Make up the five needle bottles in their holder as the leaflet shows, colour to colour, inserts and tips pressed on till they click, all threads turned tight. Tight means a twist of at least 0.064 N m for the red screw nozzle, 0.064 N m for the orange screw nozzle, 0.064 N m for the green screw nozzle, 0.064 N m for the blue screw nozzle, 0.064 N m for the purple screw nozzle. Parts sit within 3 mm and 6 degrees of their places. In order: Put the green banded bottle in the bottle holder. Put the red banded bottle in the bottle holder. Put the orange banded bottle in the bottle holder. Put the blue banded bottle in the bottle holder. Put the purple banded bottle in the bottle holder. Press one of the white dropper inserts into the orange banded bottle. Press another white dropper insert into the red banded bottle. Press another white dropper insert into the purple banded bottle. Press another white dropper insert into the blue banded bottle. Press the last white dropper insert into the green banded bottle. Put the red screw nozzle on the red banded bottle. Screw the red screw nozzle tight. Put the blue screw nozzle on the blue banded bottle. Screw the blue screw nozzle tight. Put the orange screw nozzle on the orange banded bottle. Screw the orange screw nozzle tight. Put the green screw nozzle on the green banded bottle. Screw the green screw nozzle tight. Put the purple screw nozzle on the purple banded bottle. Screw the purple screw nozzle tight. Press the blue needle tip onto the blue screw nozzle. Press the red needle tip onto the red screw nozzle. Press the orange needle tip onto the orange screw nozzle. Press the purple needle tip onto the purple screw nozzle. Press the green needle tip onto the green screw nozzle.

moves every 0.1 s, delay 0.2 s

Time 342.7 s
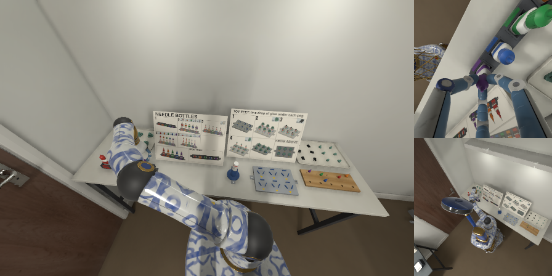C547 R413654360500600500511500599017t500482646i514508646m486507646e456580293

R500501500500554499500
R500501499500554499500e494509496
R500502499500555499500
R500502500500555499500
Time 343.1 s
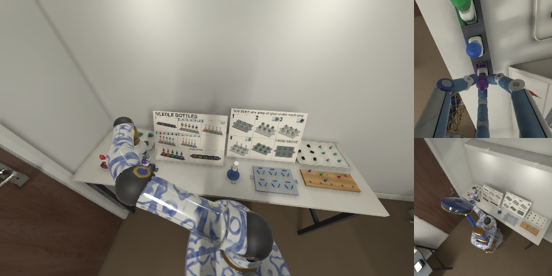C547 R413654360500600500582500558017t500482646i514508646m486507646e454583291

R500502500500555499500
R500501500500555499500e496509497
R499501500500555499500
R499502500500555499500
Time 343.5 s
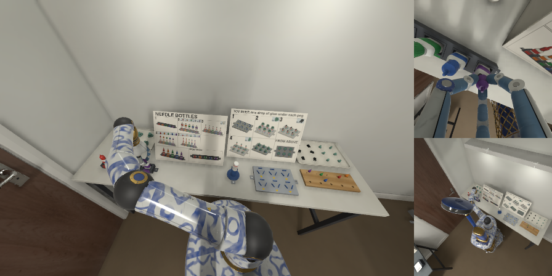C547 R413654359500600500597500476017t500482646i514508646m486507646e453586289

R500502500500551499500t500505498i494497497m505497497e497509497
R500502500500531500500t500502499i498499499m502499499
R500502500500510500500t500499500i500501500m499500500
Rt500498500i500501500m498499500
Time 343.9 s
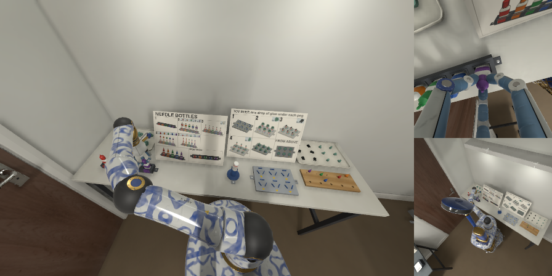C547 R413654359500600500553500415017t500483646i515507646m487508646e451590288

Rt500498500i501502500m497500500
Rt500497500i501502500m497500500
Ri502502500m497501500
Rt500499500m498501500
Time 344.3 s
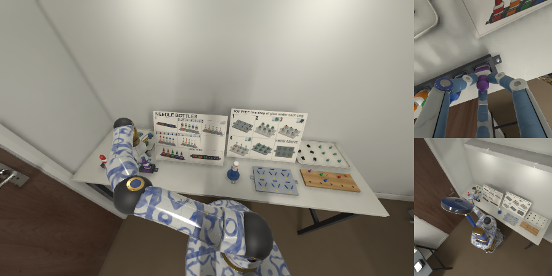C547 R413655359500600500550500413021t500480646i516509647m485509646e451590288

Ri502501500m498502500
hold
hold
R500499500500478500500t500499500
R500499500500455501500
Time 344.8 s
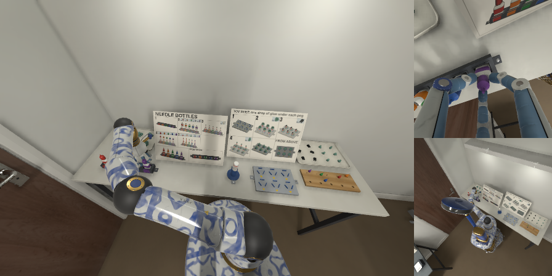C547 R413655359500600500550500413026t500479646i518511647m482510646e451590288

R500499500500448501500
R500499500500448501500e502495501
R500499500500447501500
R500500500500451501500t500502500i497498499m502499500
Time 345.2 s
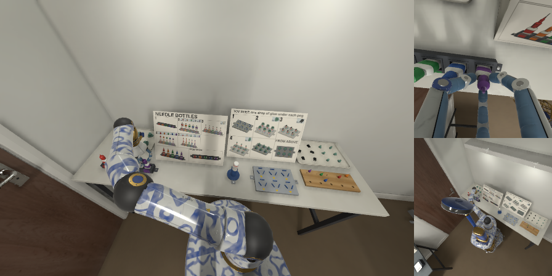C547 R413654359500600500592500461027t500478646i519511647m481511646e452588289

R501499500500470500500t500504500i495497499m504498500
R500499500500490500500i495498500
R500500500t500504500i496498500m504498500
Rt500504500i496498500m504498500
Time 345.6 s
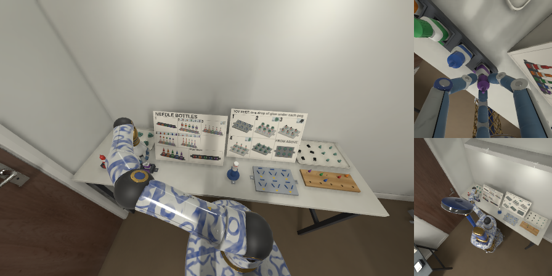C547 R413654359500600500599500517022t500480646i516509646m483510646e453585290

Rt500504500i501500500m499500500
Rt500501499i496498498m504498498
Rt500504497i492495495m508495495
Rt500505497i490494495m510494495
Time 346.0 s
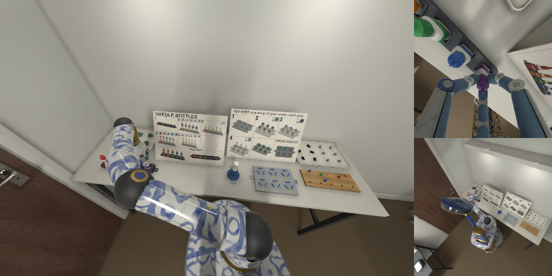C547 R413654359500600500599500517019t500483647i515509647m484509647e453585290

Ri491495496m508495496
Ri492496497m508496497
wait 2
R500500500500522500500e498505498
R500500500500545499500
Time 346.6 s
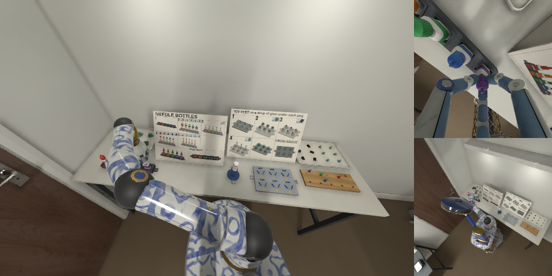C547 R413655359500600500599500517017t500483646i514507646m485508646e453585290

R500500499500552499500
R500501499500552499500i490498496m505493497e496509496
R500501499500552499500i489501496
R500500500500549499500t500505498i489503496m503490497
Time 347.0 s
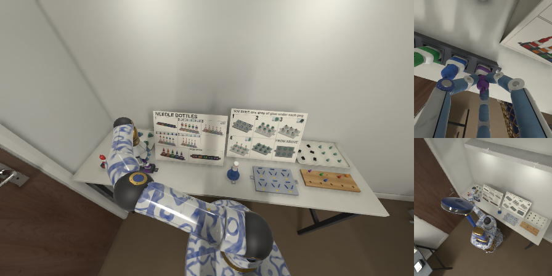C547 R413654359500600500589500455017t500483646i516504647m488511646e452588288

R500501500500530500500i488504496m503489496
R499500500500510500500
R499500499500502500500m503488496
Ri490504497
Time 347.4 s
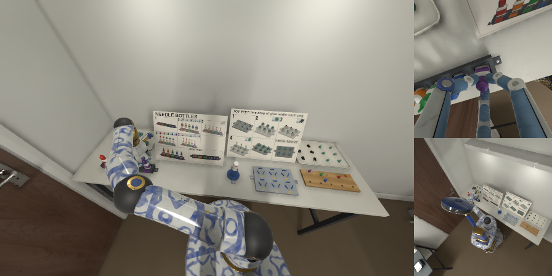C547 R413655359500600500552500414017t500483646i514504646m488511646e451590288

hold
R500500500500497500500
R500500500500483500500
R499500500500471500500t500505498i494500498m504494498e501499501
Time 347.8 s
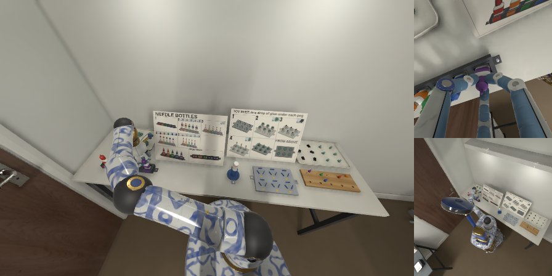C547 R413655359500600500550500413017t500483646i514505646m487511646e451590288

R499500500500479500500t500502499i500497499m501498499
Rt500500499i503498501m501502500
Rt500499500i504498501m500502500
Rt500499500i504499501m499502500
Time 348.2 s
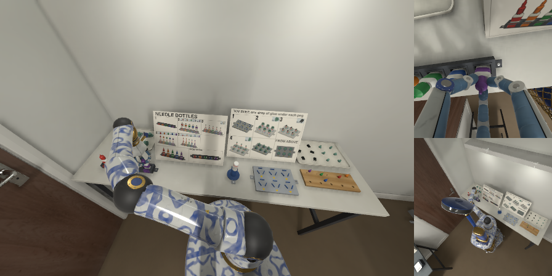C547 R413654359500600500573500432017t500481646i510511646m486509646e451589288

Rt500498500i504499500m498501500
R501500500t500497500i504500500m497502500
Ri505502500m497501500
Rm497500500
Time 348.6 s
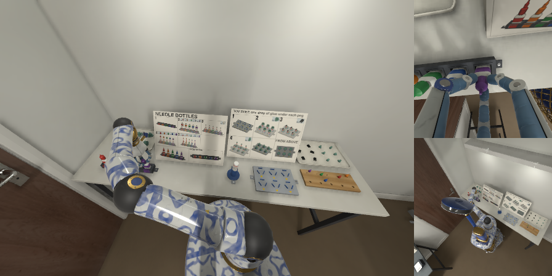C547 R413654359500600500573500432022t500479646i515509646m485512646e451589288

Ri503502500m497499500
hold
hold
R500500500
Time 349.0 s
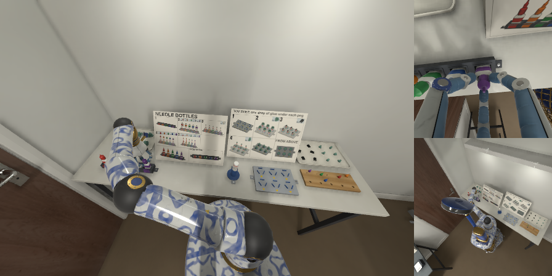C547 R413654359500600500573500432029t500477646i519511646m481512646e451589288

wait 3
R500490500t500502500i498499500m502498500
R502479500500499500500i498499499m502498499
R513472500500494501500t500505498i493497497m506496497
R525470500500489500500t500501500i500501500m500501500
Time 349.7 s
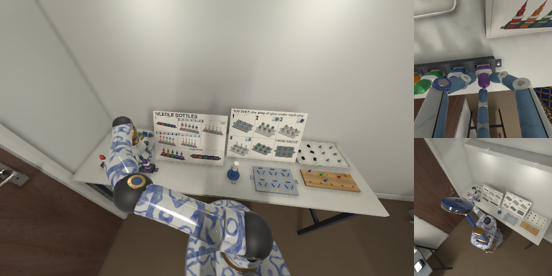C547 R413652359500600500573500432028t500478646i519511646m481511646e452588288

R538475500500486500500t500502499i497499499m503499499e507477487
R548483501500483500500t500499501i502501502m499501502e508477486
R553487501500482499500t500501500i500499500m500499500e510475488
R555488500500482499500t500504499i496497498m504497498e512475491
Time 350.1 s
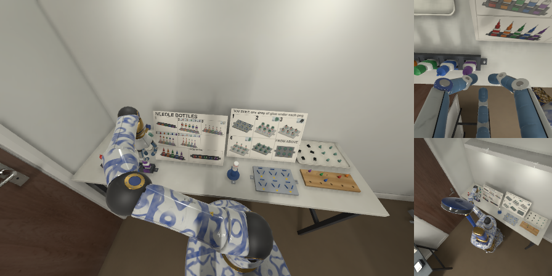C547 R427640359499600500584501446022t500481646i516510645m484510645e455578284

R554490499500481499500t500500501i499500500m500499500
R555492499500481499500t500502499i496498499m504498499
R555493499500482499500t500499500i502501501m498501501
R555495498500482499500t500499500i502501501m498501501e517479499
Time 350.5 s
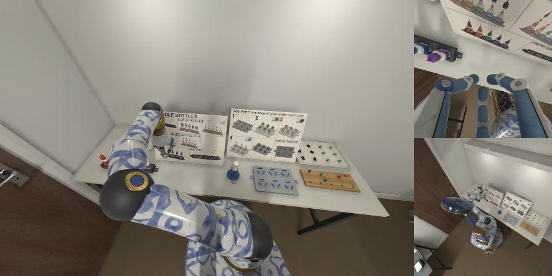C547 R451636359499600500596501472018t500482646i515508645m485508645e460567279

R555497497500481499500
R555498496500482498500t500499501
R555499495500482498500
R555501494500482499500
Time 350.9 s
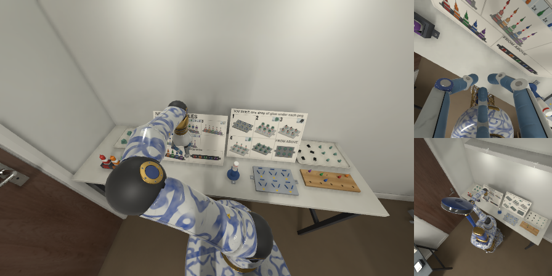C547 R475635358498600500600502500021t500481646i516509646m484509646e469556279

R555501495500482499500e524481506
R556501495500481499500e525483507
R555501495500481499500
R556501495500482499500
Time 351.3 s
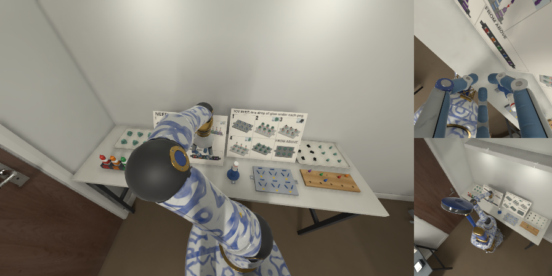C547 R499636355499600500596501527022t500481646i516509646m484509646e480546281

R556501495500482499500
R555502495500482499500
R555502495500482499500
R555502494500482499500
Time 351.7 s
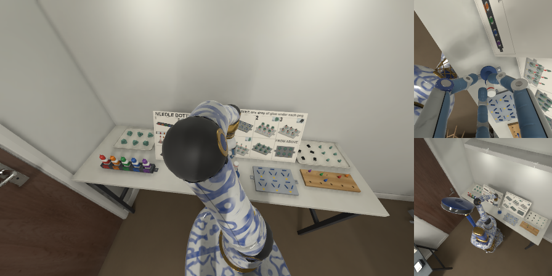C547 R524637352499600500585501553022t500481646i516509646m483509646e495539285

R556501495500482499500
R556502495500482499500
R555502495500482499500e521500518
R555502495500482499500e518503521
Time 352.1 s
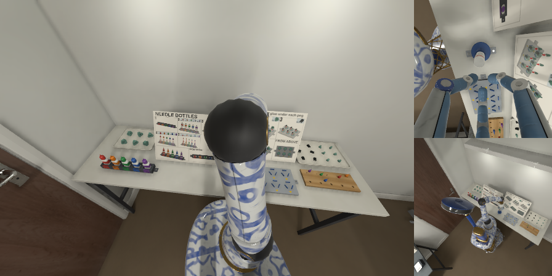C547 R548638349498600500567501574022t500481646i516509646m483509646e510534290

R556503495500482499500e519505524
R556503495500481499500e521507525
R555503495500482500500e524509525
R555504495501482500500e527511525
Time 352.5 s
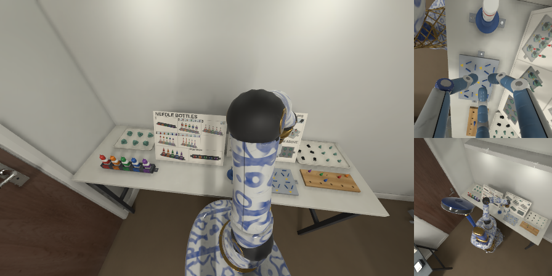C547 R572639347499600500543501590022t500481646i516509646m483509646e520535299

R555505495501482499500
R555506495501482499500
R555508495501482500500
R554509495501482500500
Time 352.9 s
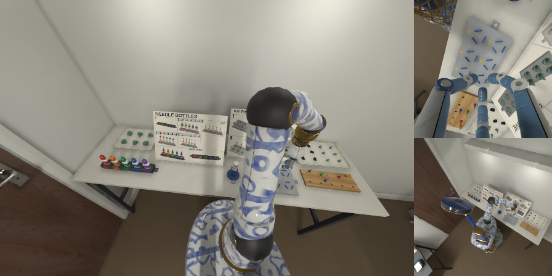C547 R596641344499600500516500599022t500481646i516509646m483509646e532540310

R554512495501482499500
R553514495501482499500e539522514
R553515495501482499500e540524511
R552516495501482499500e542526506
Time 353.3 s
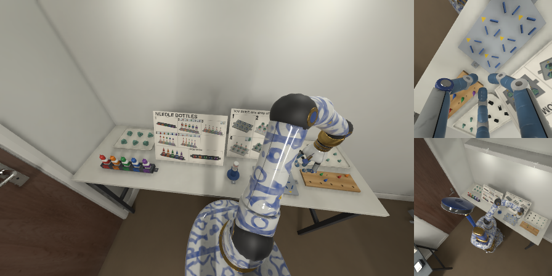C547 R620645342499600500488500599022t500481646i516509646m483509646e550548318

R552516495501482499500e543528502
R552516496502482499500e543530499
R547516496502484499500
R539516497501486499500
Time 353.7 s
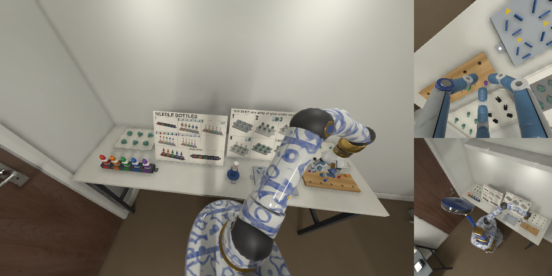C547 R644651339499600499461500592022t500481646i516509646m483509646e569560321

R529515498501489499500
R518513499501493499500
R509508500501497499500
R503503501501499499500
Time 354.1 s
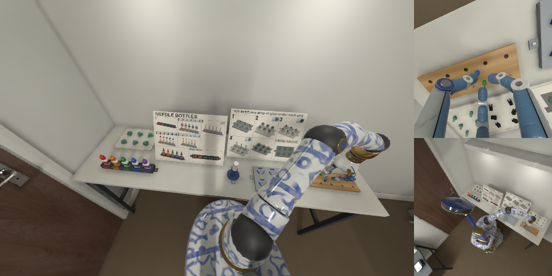C547 R659658337499600499444500583022t500481646i516509646m483509646e584573319

R500499501
hold
R500501500
R503506500
